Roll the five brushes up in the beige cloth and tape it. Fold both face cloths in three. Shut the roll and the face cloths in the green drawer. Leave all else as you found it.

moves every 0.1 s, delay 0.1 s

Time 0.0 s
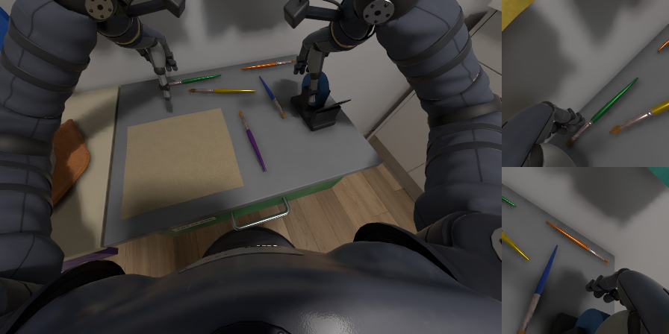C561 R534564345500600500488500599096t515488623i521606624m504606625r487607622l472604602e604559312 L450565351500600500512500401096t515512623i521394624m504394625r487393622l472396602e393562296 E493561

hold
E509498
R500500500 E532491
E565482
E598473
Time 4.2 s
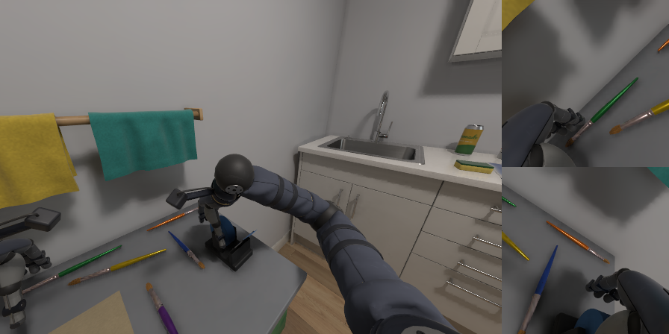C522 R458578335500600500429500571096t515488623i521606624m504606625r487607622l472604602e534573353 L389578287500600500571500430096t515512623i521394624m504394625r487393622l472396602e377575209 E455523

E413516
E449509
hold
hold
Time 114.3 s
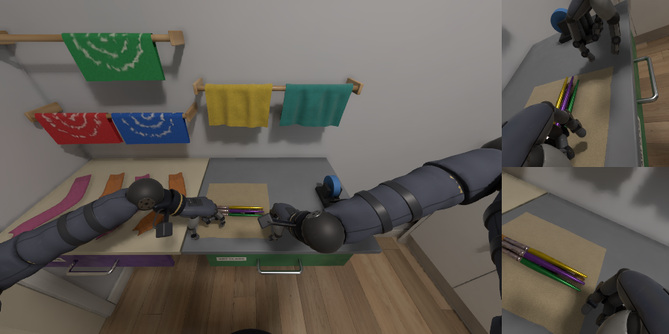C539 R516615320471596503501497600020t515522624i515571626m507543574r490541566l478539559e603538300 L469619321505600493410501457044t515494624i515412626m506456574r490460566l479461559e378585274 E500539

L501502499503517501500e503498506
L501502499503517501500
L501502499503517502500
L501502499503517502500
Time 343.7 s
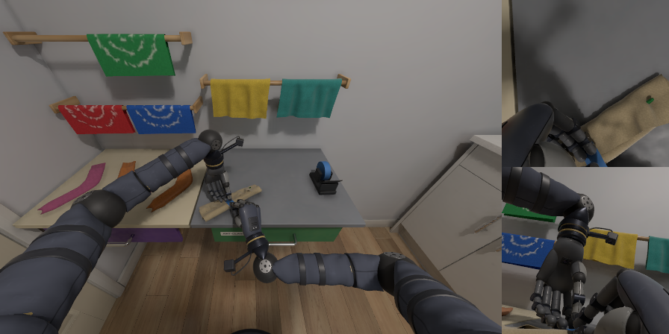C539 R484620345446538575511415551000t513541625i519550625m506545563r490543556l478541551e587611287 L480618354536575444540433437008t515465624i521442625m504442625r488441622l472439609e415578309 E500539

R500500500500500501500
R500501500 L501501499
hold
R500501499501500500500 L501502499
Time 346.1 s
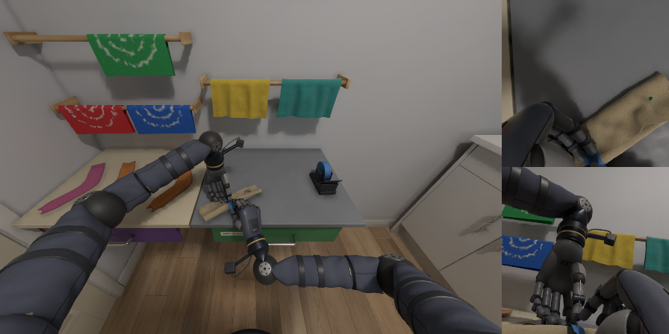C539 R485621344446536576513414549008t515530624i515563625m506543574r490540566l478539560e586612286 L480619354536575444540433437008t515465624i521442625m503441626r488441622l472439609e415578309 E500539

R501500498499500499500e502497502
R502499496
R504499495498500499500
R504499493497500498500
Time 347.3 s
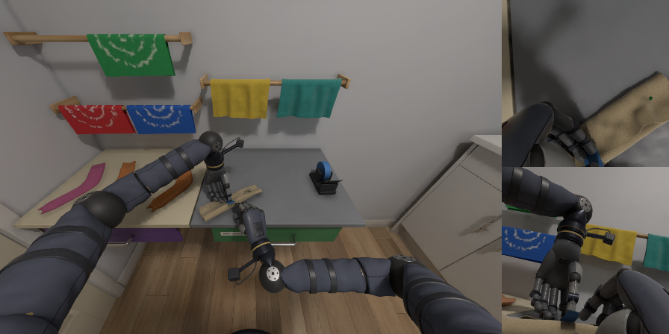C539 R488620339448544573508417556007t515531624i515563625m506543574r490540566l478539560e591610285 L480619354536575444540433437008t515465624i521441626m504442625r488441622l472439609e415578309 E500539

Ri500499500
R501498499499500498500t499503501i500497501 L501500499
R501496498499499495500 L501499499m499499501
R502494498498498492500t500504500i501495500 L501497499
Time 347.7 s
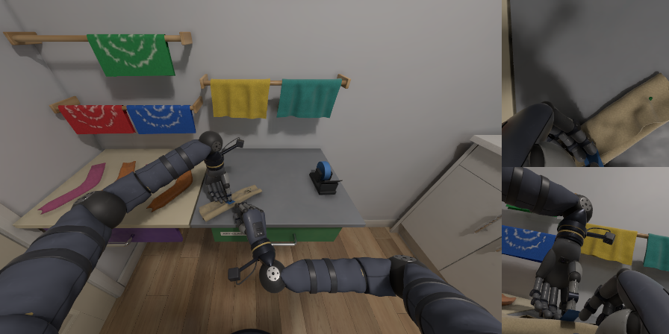C539 R488620339449546573506418556005t515532624i515562626m506543574r490540566l478539560e592609285 L480619354536575444540433437008t515465624i521441626m504442624r488441622l472439609e416578309 E500539

R503493497498497490500t500506500i501493500e508486509 L500495499i500499500m500500501
R503491497498497488500t500506500i501494500 L500494499
R503491497497497488500t500505500i501494500 L500494500i500501499
R502493497497497490500t500505500i500495499 L501495500
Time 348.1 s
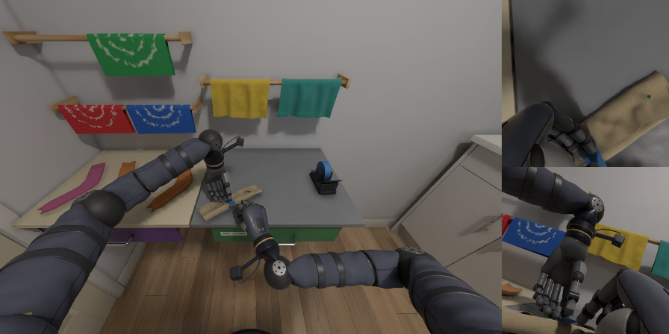C539 R490617337454556569491420559000t515538625i516555626m506543574r490540566l478539560e595603289 L480617353536575444540433437009t515465624i521440626m504441626r488441622l472439609e415577309 E500539

R502495498498498492500t500504499i500495499 L501497500
R501497499t501510496i502489496m500500498r500500498l500500498 L500498500
Rt501513495i502486495m500500497r500500497l501500497
Rt501505498i501494498m500500497r500500497
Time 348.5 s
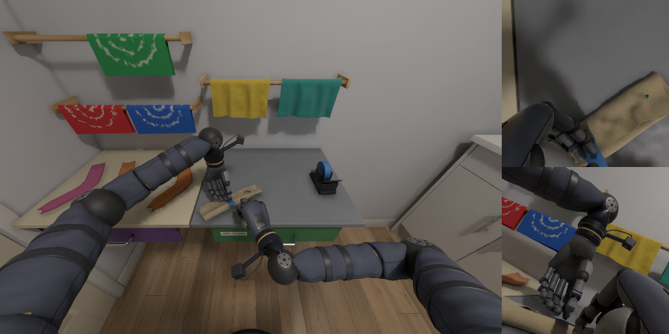C539 R490615337458561567482422560000t515541624i517551625m506543573r490540565l478539559e597600290 L480616353536575444540433437008t515465624i521441625m504442626r488441622l472439609e415577309 E500539

Rt501504499i501496499m500500497r500500497l501500497
Rm500500497r500500497 L500500499
Rt501505499i501498500m500501498r500501498l500501499 L501499498
Rt501506498i501497499 L503499496
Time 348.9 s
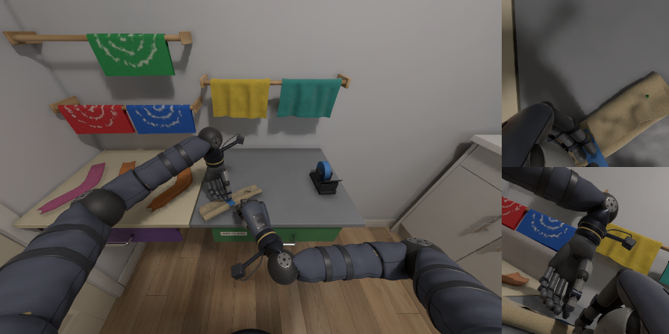C539 R491615337458561567483422560000t515540625i517551625m506543569r490540561l479540555e597600290 L480616353536575444540433437008t515465624i521441625m504442626r488441622l472439609e415577309 E500539

L505498493
Rt500504498i500498499 L506498491
Rt500503499i500499500m500500501r500500501l500499501 L505498492
Rm500500502r500500502 L503500494
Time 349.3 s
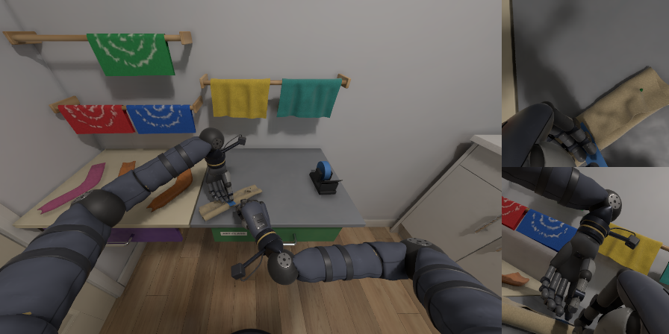C539 R490615337458561567483422560000t515539624i518550625m506544569r490541561l479540555e596600290 L482615350536575444540434437008t515465624i521441625m504442626r488441622l472439609e415578309 E500539

Rl500499502 L502502496
Rt500506498i500497499l501500500 L501504498
Rm500500499r500500499l500501499 L500504500
Rm500500498 L500504500e498499499
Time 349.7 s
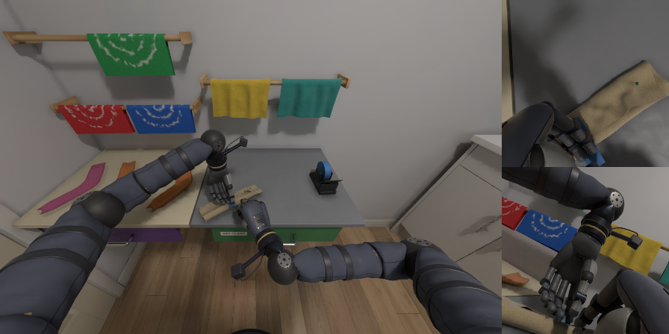C539 R490615337458561567483422560000t514540624i517551625m506544571r490541563l479539557e597600290 L483616349536575444540433437008t515465624i521441625m504442626r488441622l472439609e415578308 E500539

L501504499
Ri501498499r500500499 L501503499
Rt501505498l501500499
Rt501504498 L500501500m500499500
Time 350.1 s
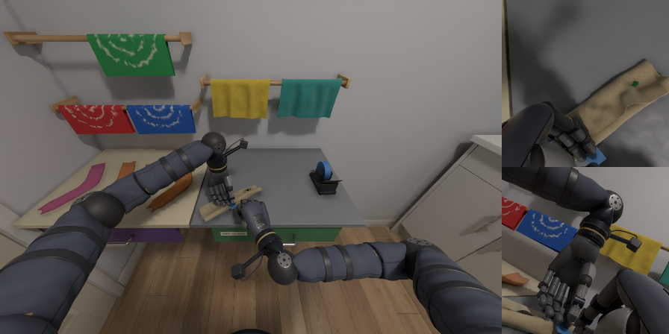C539 R490615337458561567483422560000t514540624i518550625m506544569r490541561l478540556e596600290 L483618349536575444540433437007t515465624i521442625m504443625r488441622l472439609e415578308 E500539

Rt501503499i500501500m500500501r500500501l501500500
Ri500501500l500500501 L500501500m500498500
Rt500505499i500500499
hold
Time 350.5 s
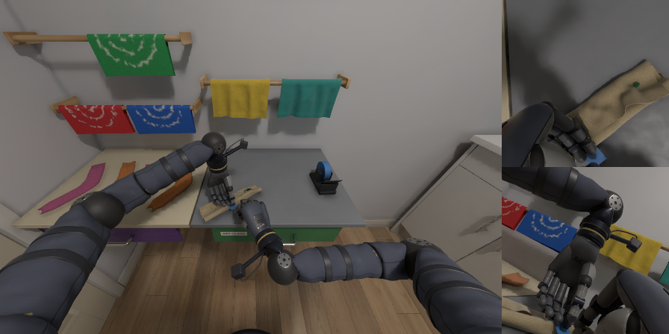C539 R490615337458561567483422560000t515538624i518549625m506544570r490541562l479540556e596600290 L483618349536575444540434437007t515465624i521442625m504443625r488441622l472439609e415578308 E500539

Rt500504499i500501500 Lm500497501
Ri500502500
Rm500500501r500500501l500499501
hold
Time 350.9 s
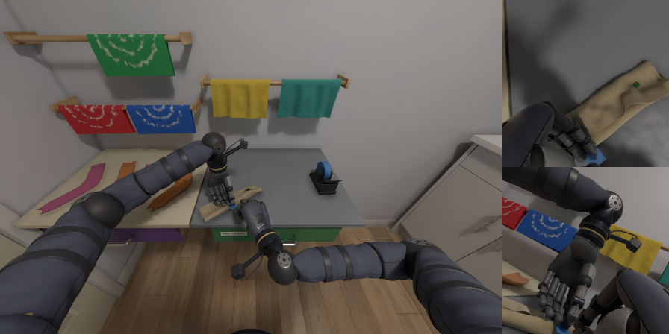C539 R490615337458561567483422560000t514538624i518549625m506544570r490541562l479540556e596600290 L483618349536575444540434437007t515465624i521442625m504442625r488441622l472439609e415578308 E500539

Rt500503498 Li500498501m500497502
Rm500500501
Rt500504499i500501500
R500500500500499499500t500505499i500500499m500500499r500500499l501501499 Lm500497501
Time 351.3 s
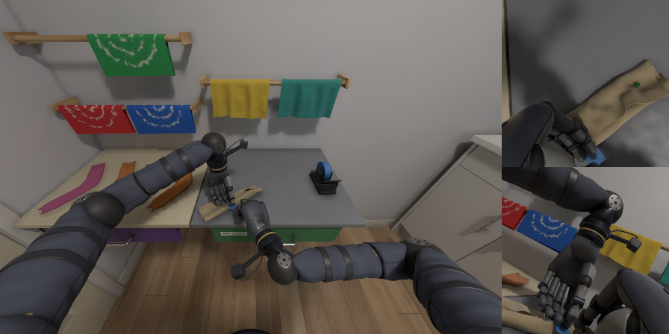C539 R490615337458561567483422560000t514538624i518549625m506544571r490541563l478539557e596600290 L483618349536575444540434437008t515465624i521442626m504442625r488441622l472439609e415578308 E500539

R500499502499498496500m500500498 L500500500
R499498504498496493500i500501500 L500498500
R498496505498494491500t501504498 L499496501m500497501
R497496506498493489500 L499494502
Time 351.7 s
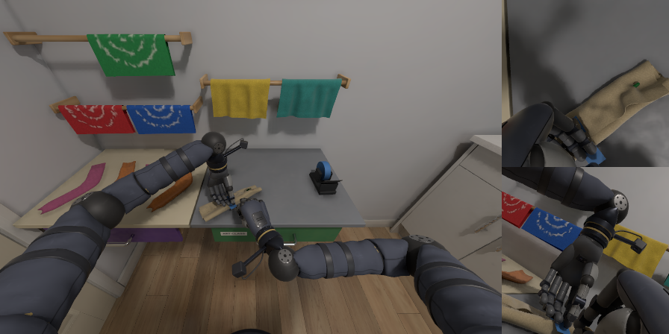C539 R490615338459565564474425561000t514538624i518549625m506544569r490541562l479540556e598596293 L483617348535575444540434437009t515465624i521441626m504440626r488441622l472439609e415578308 E500539

R496497507496494490500e500476515 L497495505i500501499m500500499
R495498509493496492500r499500499l500500499 L495497508m500502499
R493499510491498493500m500500499 L493499511
R493500511491500494500 L492500512
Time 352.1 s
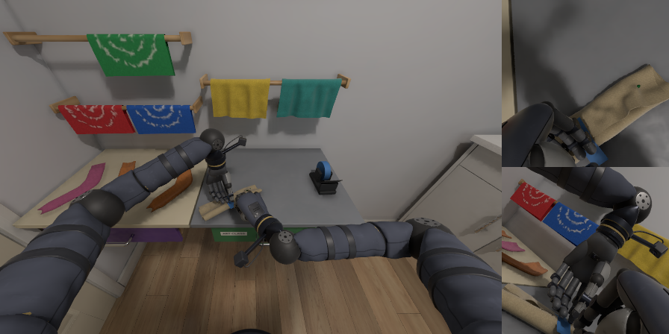C539 R488614341464575555460434564000t514538623i518549625m506544569r490541561l479540556e596586299 L481615351536575444540433437009t515465624i521442625m504440625r488441622l472439609e415577309 E500539

R494500509493500495500 L494502510m500501500
R496501507495500496500 L496504506
R497502505497500498500t500504499 L498505502
R497503504498500499500 L499506501
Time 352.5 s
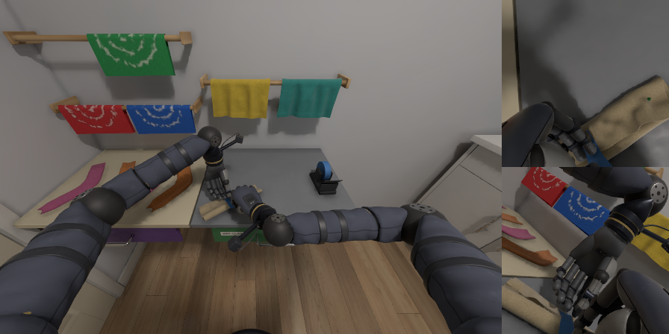C539 R486615344470583548456444570000t514538623i518549625m506544568r490541561l479540555e593583303 L479617355536574444540433437008t515465624i521442625m504441625r488441622l472439609e416577309 E500539

R497503504498500499500 L500506500
R498503503498500499500 L500506500
R498502503498500499500 L500504500
R499502502499500499500 L500503499
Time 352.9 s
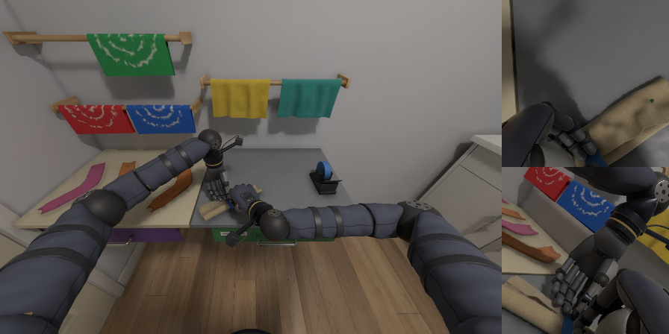C539 R485616346471584545455446571000t514538624i518549625m506544568r490541561l479540555e592582304 L479619355536575444540433437008t515465624i521442625m504442625r488441622l472439609e416578309 E500539

hold
Ri500502500
R500500500i500502500
Ri500502500 Li500499501
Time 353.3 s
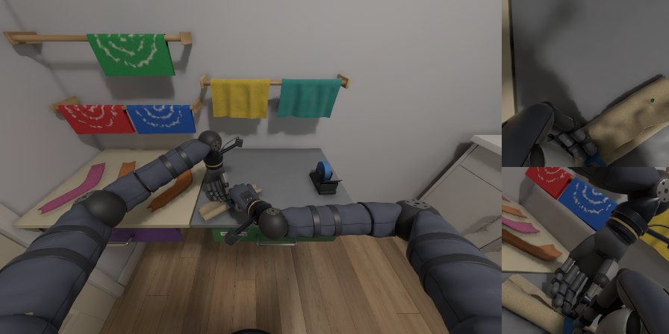C539 R485617346471585545454447571000t514538624i518549625m506544568r490541561l479540555e591582304 L479620355536575444540433437008t515465624i521442625m504442625r488441622l472439609e416578309 E500539

Ri500502500
R500501500i500502500 Lm500499500
R500503500i500502500
R499506501i500502500
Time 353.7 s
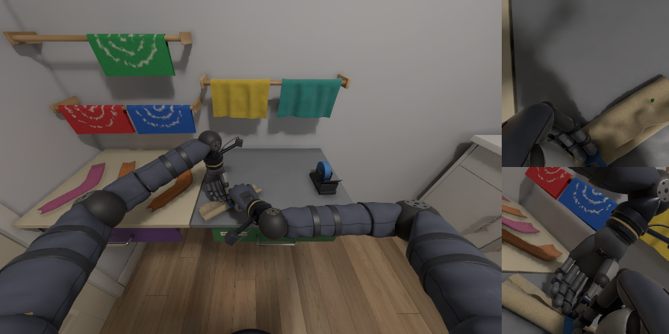C539 R485617346472585545454447571000t514538624i518549625m506544568r490541561l479540555e591582304 L479620355536575444540433437008t515465624i521442625m504442625r488441622l472439609e416578309 E500539

R499507501i500502500
R500507500i500502500 Lm500499501
R500507500t501510497i501495497e500500500
R501506499t502517494i502488494m500500499r500501498l500500499
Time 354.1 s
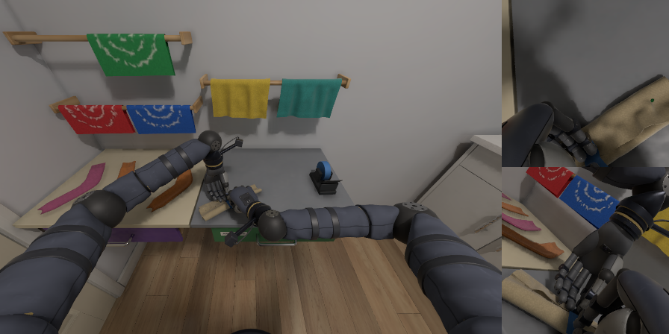C539 R485620346472585545454447572000t514538624i518549625m506544568r490541561l479540555e591584303 L479620355536575444540433437008t515465624i521442626m504442625r488441622l472439609e416578309 E500539

R501504498t502519493i502486493m500500497r500501497l500501498
R501504498498500499500
R501503499497500498500t505516495m500500497r500501497l500501498 Lm499499500
R500503500496500497500m500501498l500501498 Li500498500
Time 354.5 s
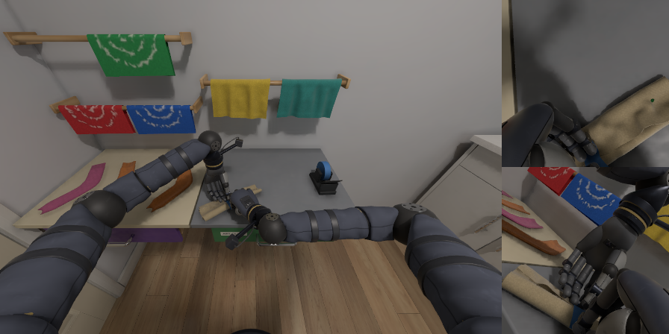C539 R485622346472586543454449572000t508544622i518541622m506544566r490542558l478541553e591584304 L479620355536575444540434437008t515465624i521442626m504442626r488441622l472439609e415578309 E500539

R500503500496500497500i502493496m500501498
R500502500495500497500t509515495r500501499
R499501500495500497500i502492496m500500499
R499501501496500498500 Lm501499500
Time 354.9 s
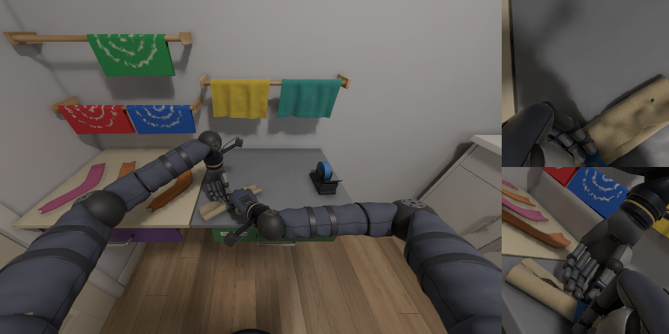C539 R486624346476590537452456576000t508546622i518542622m506545563r490543556l478542552e589581305 L479620355536575444540433437008t515465624i521441625m503442625r488441622l472439609e415578309 E500539

R499501501497500498500t509514496i502490495
hold
Ri502489495
Rt509515495 Lm500499501
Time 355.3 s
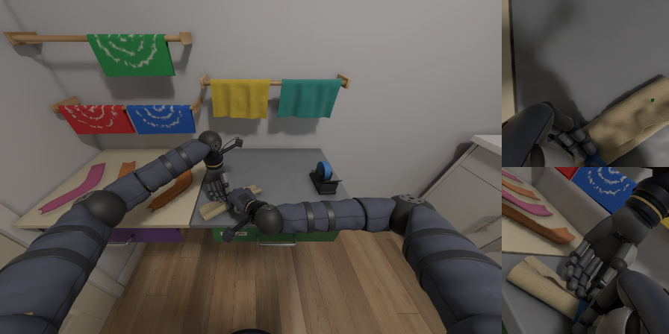C539 R485624346478591534451459577000t508547622i518543623m506545563r490543556l478542551e589580306 L479620355536575444540433437008t515465624i521441625m504441625r488441622l472439609e416578309 E500539

Li500499501
Rl500500499
Ri502489494
hold
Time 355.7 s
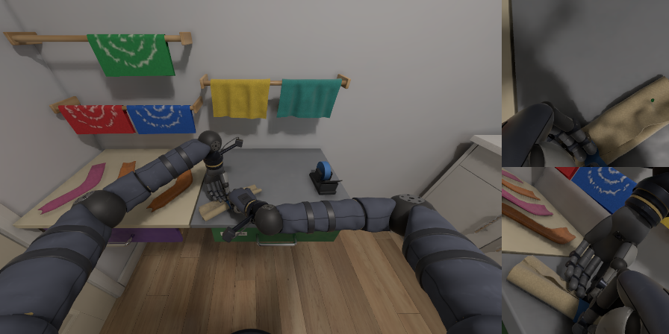C539 R485624346478591534451459577000t508547622i518542623m506545563r490543556l478542551e589580306 L479620355536575444540434437008t515465624i521442626m504441626r488441622l472439609e416578309 E500539

Rl501500500
Lm499500500
Li501499500
hold
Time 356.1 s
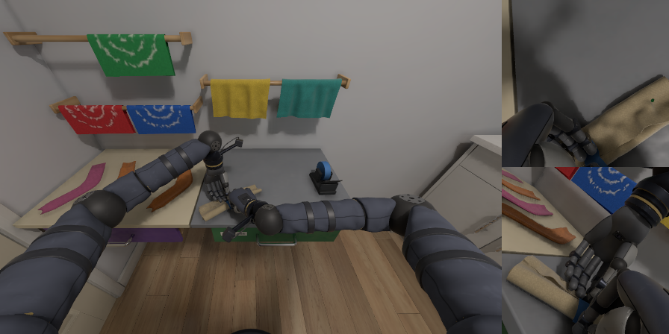C539 R485624346478591534451459577000t507547622i518542622m506545563r490543556l478542551e589580306 L479620355536575444540434437008t515465624i521442626m504441626r488441622l472439609e416578309 E500539

hold
Li500499500m501500500
hold
hold
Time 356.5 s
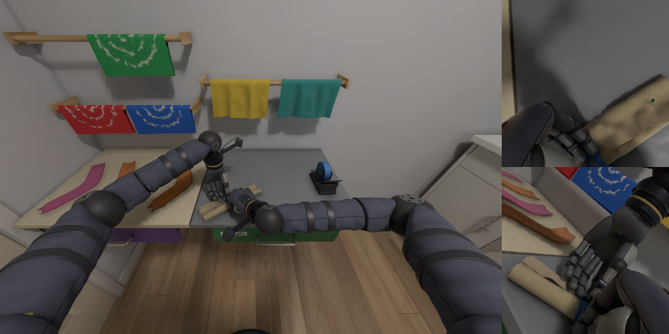C539 R485624346478591534451459577000t507547622i518542622m506545563r490543556l478542551e589580306 L479620355536575444540433437008t515465624i522442625m504442625r488441622l472439609e416578309 E500539

hold
hold
Li499499500m500499500
hold
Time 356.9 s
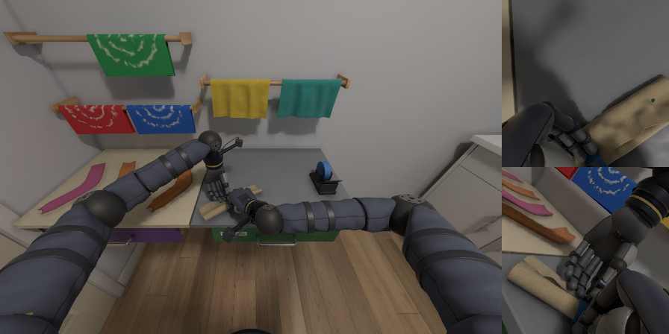C539 R485624346478591534451459577000t507547622i518542622m506545563r490543556l478542551e589580306 L479620355536575444540433437008t515465624i521442625m504442625r488441622l472439609e416578309 E500539

hold
hold
hold
hold
Li501498501
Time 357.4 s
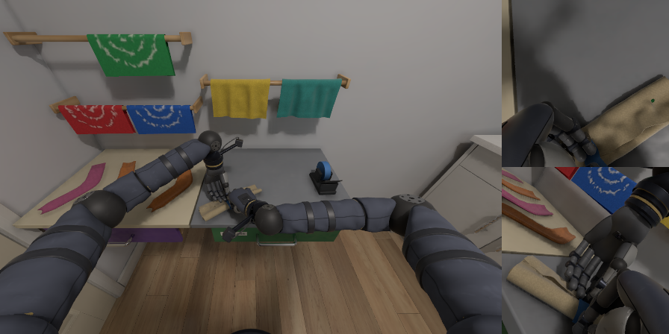C539 R485624346478591534451459577000t507547622i518542622m506545563r490543556l478542551e589580306 L479620355536575444540433437008t515465624i520442625m504442625r488441622l472439609e416578309 E500539

hold
hold
hold
Li500499500
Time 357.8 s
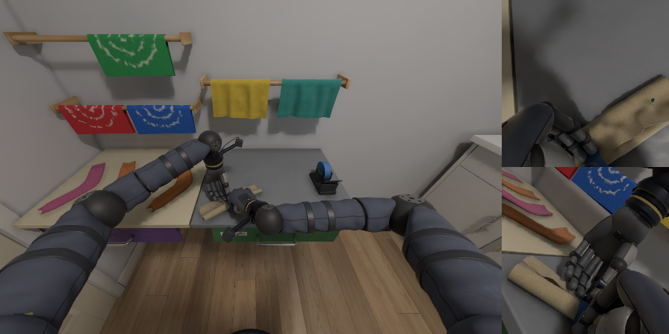C539 R485624346478591534451459577000t507547622i518542622m506545563r490543556l478542551e589580306 L479620355536575444540433437008t515465624i521441626m504442625r488441622l472439609e416578309 E500539

hold
hold
Lm499499500
hold
